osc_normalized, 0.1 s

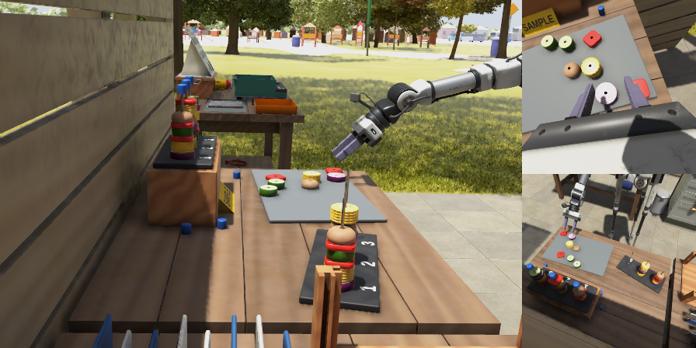R 656 -493 78, 67 -23 -71, -33 -94 0, 53. Base. Camera 1359 780 403, -34 -90 -26, -94 34 3

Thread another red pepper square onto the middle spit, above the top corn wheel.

[-0.031, -0.078, -0.041, 0.007, -0.002, 0.011, 0.04, 0.000, 0.000, 0.000]
